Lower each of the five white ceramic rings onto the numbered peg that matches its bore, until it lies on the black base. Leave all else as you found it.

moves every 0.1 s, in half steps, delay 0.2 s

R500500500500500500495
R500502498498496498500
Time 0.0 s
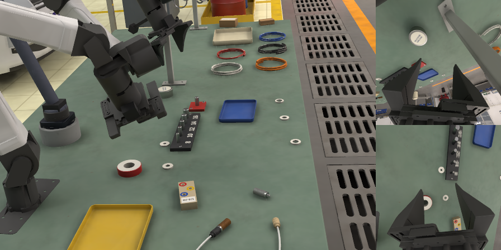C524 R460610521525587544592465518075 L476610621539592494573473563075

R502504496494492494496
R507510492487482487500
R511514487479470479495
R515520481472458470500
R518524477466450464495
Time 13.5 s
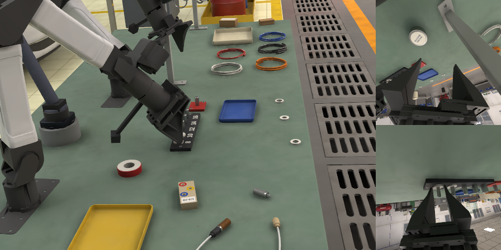C524 R480631532564573523463503593030 L476610621539592494573473563075

R500502500
R504490498
R514474497
R538458495500502500500
R565450492500504498511
R591462488500506498500
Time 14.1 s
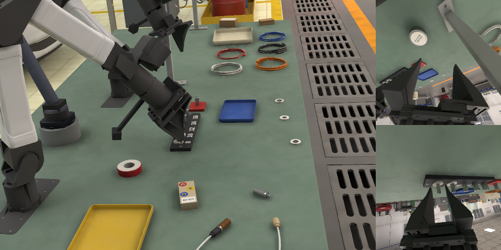C524 R483627531564574523463503593030 L476610621539592494573473563075

R605480485498506498500
R613494484498506498500
R615498484500506498500
R615500484500506500500
R615500484500506500500
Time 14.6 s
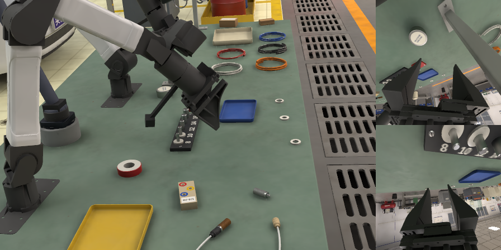C524 R504622529566572520467505594041 L476610621539592494573473563075

R616502482500506500500
R616506482500506498500
R614516482498506498500
R607528483498506500500
R583530488500506500500
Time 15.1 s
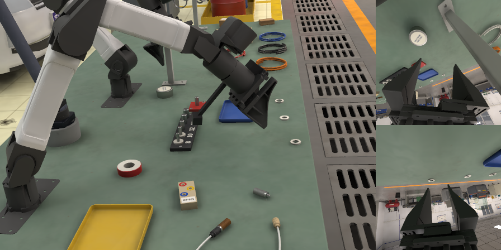C524 R534622525569571516473505596041 L476610621539592494573473563075

R555526492
R528516494
hold
hold
hold
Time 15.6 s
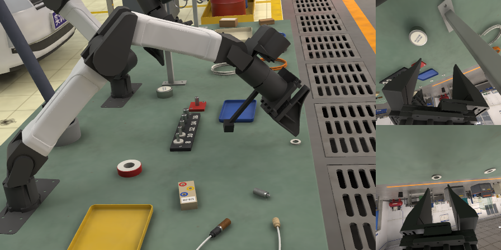C524 R546627523570570514475505597041 L476610621539592494573473563075

R506516500
R512530503
R512536503
R510530501500500500494
R506522502
R504516502
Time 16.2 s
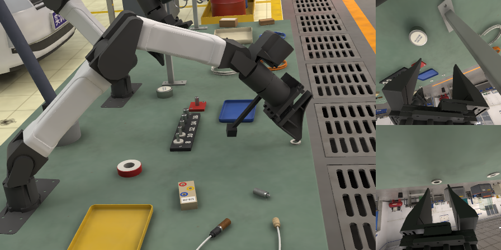C524 R548632523569571514476505597041 L476610621539592494573473563075

hold
R502508500500500500479
hold
hold
hold
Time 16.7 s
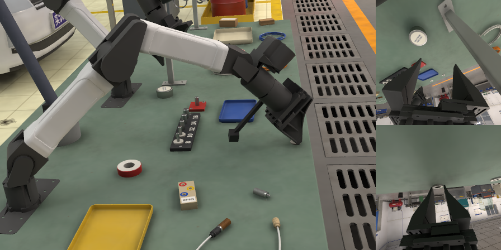C524 R549633523570571514476505597023 L476610621539592494573473563075

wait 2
R494494504
R485478509
R461456519
R435440536
R410444548
R396462555500502500500
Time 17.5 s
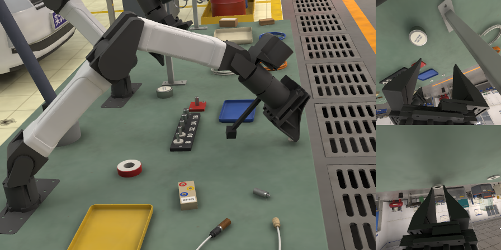C524 R544628526569571514476505597022 L476610621539592494573473563075

R388482558
R386494560502502500500
R385496562
R385496562
R385496562
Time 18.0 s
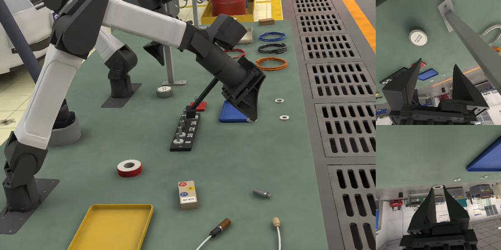C524 R520622539569571514476504597022 L476610621539592494573473563075

R386498560500502500500
R390500558
R398502553
R417506542502502500500
R442508528
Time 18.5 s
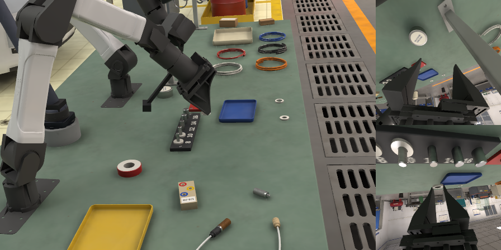C524 R493622553569571514477504597022 L476610621539592494573473563075

R471504514
R487502507
hold
hold
hold
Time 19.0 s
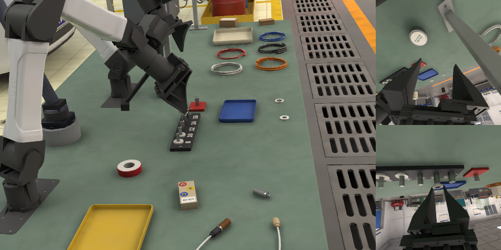C524 R484623559569571514477503597022 L476610621539592494573473563075

R500502498
R500506498
R500508500
R502510500
R502512500
R502514500
R500516498
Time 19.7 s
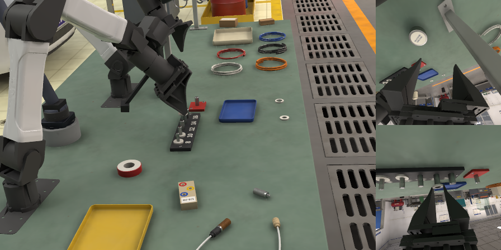C524 R484624559569571514477503597022 L476610621539592494573473563075

R498518500
R500514500
R500514500
R500514502
R500516502
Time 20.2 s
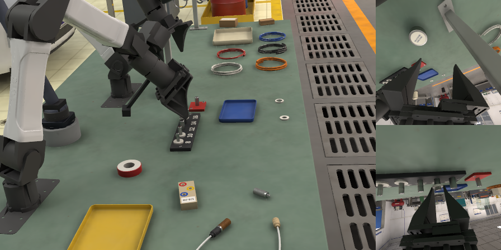C524 R484627559569571514478503597022 L476610621539592494573473563075

R500516500
R500514500
hold
R500504502
hold
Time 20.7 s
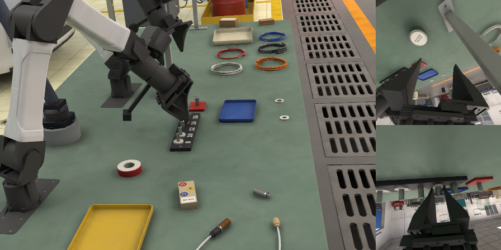C524 R484631559569571514478503597022 L476610621539592494573473563075

hold
R500502500500500500510
R500504500500500500508
R500504500
hold
R500496500
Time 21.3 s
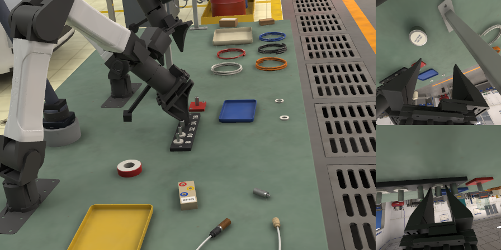C524 R484631559569571514478503597030 L476610621539592494573473563075

R498484500
R498464498 L509502491498498500495
R498442494 L524506478494496498500
R495428480500502500511 L549512459488492495491
R489424453500504500500 L574518445482490495500
R483428427498508500500 L591524434478488492494
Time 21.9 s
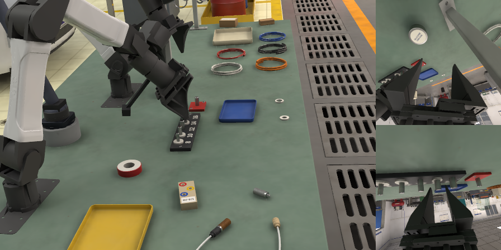C524 R484625559569571514478503597030 L477610619539592494572473564070

R479440404498508500500 L599528435476486492500
R475458392498508502500 L603528437476484492495
R472478386500510502500 L607528439474484492500
R472494386500510502500 L608528443474484492494
R472502386498510500500 L610528448474484492500
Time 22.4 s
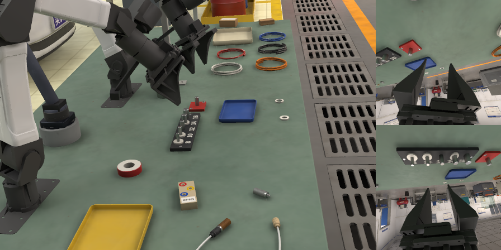C524 R480610542570571509483504598041 L497616606546587483564481575053

R472502384498508500500 L612528448474484492495
R472502384498508500500 L612528452474484492500
R474500386500508502500 L614530454476486492500
R473500392500508502500 L613530458480488495500
R476500408500508502500 L603526463486492495500
